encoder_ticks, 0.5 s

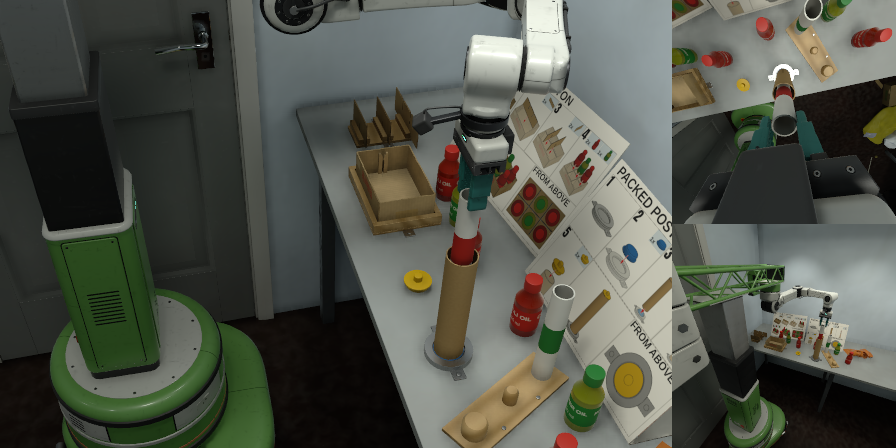R joints 9 96 87 104 -96 -92 -112, 539 -386 380, 0 0 -100, 0 -100 0, 35. Torso joints 530. Base. Camera 137 -1266 1148, 16 73 -66, 98 -20 1
2145,3135,3033,3226,954,1002,770,35,530,0,0,2048

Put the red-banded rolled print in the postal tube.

2147,3048,3131,3228,1063,1077,766,34,527,0,0,2048
